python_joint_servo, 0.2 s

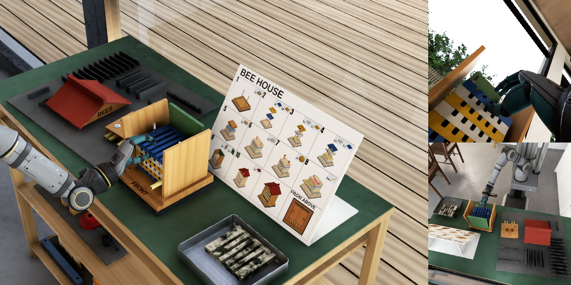R joints 45 40 8 101 138 71 -158, 603 -241 138, 93 1 -38, 38 0 93, 30, tips 13 18 105, 18 60 106, 3 61 106. Torso joints 450. Base. Camera -79 -1334 1131, 51 61 -60, 78 -63 1
arm.servo_j([0.783, 0.705, 0.146, 1.754, 2.408, 1.242, -2.766])
arm.gripper.move(0.030)
arm.move_thumb(0.013, 0.018, 0.105)
arm.move_index(0.018, 0.060, 0.106)
arm.move_middle(0.003, 0.061, 0.106)
torso.move(0.450)
base.move(0.000, 0.000, 0.000)

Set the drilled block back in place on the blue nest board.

arm.servo_j([0.808, 0.658, 0.133, 1.833, 2.391, 1.285, -2.764])
arm.move_thumb(0.013, 0.017, 0.104)
